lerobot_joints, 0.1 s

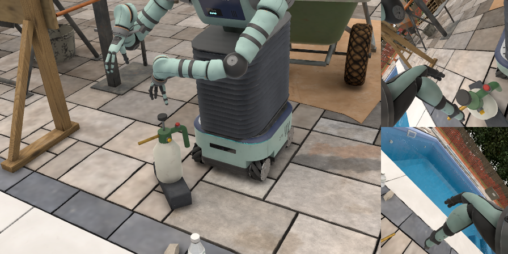R joints 42 44 2 134 80 -130 82, 546 -261 669, 0 0 -100, 100 0 0, 81, tips 13 -10 103, 18 89 104, 3 90 105. L joints 78 5 -66 75 -137 74 124, 415 -186 476, 1 8 -100, 37 93 8, 81, tips 13 10 103, 18 -88 105, 3 -89 105. Torso joints 18. Camera 1675 828 1301, -70 -49 -52, -53 85 -8
{"right_j1.pos": 42.3, "right_j2.pos": 43.6, "right_j3.pos": 2.3, "right_j4.pos": 134.1, "right_j5.pos": 79.7, "right_j6.pos": -130.3, "right_j7.pos": 81.8, "right_grip.pos": 100, "right_thumb_x.pos": 12.6, "right_thumb_y.pos": -10.4, "right_thumb_z.pos": 103.3, "right_index_x.pos": 17.8, "right_index_y.pos": 89.0, "right_index_z.pos": 104.3, "right_middle_x.pos": 3.4, "right_middle_y.pos": 89.7, "right_middle_z.pos": 105.3, "left_j1.pos": 78.2, "left_j2.pos": 4.8, "left_j3.pos": -66.5, "left_j4.pos": 74.6, "left_j5.pos": -137.0, "left_j6.pos": 74.1, "left_j7.pos": 123.8, "left_grip.pos": 100, "left_thumb_x.pos": 13.0, "left_thumb_y.pos": 10.4, "left_thumb_z.pos": 103.3, "left_index_x.pos": 18.0, "left_index_y.pos": -87.5, "left_index_z.pos": 104.8, "left_middle_x.pos": 3.1, "left_middle_y.pos": -89.1, "left_middle_z.pos": 105.5, "t1.pos": 18.0}

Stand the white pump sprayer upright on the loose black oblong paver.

{"done": true}
